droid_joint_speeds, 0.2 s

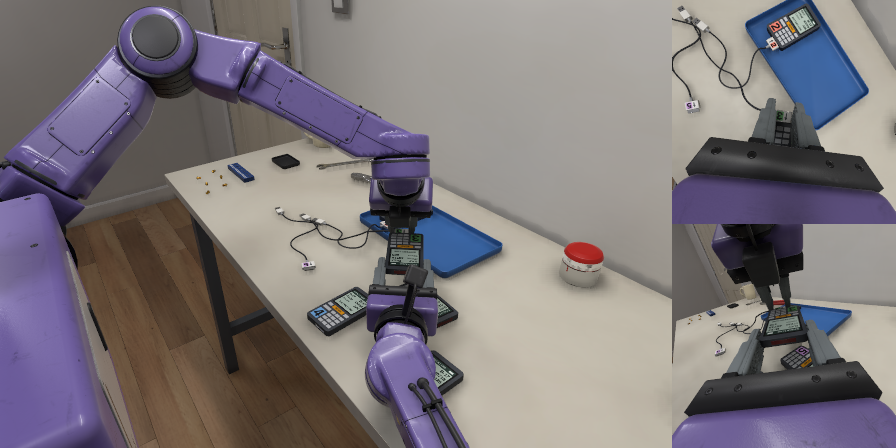R joints 54 31 101 106 -37 27 82, 553 94 862, 66 75 0, 75 -66 0, 59. L joints 131 11 38 87 79 78 85, 620 182 883, 39 42 -82, 74 -68 0, 25. Torso joints 610. Camera 154 -362 1299, 45 74 -50, 84 -54 -4

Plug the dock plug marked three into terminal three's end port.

[0.00, 0.00, 0.00, 0.00, 0.00, 0.00, 0.00, 0.48, 0.02, 0.03, 0.00, 0.04, -0.01, -0.04, 0.00, 0.31, 0.000]
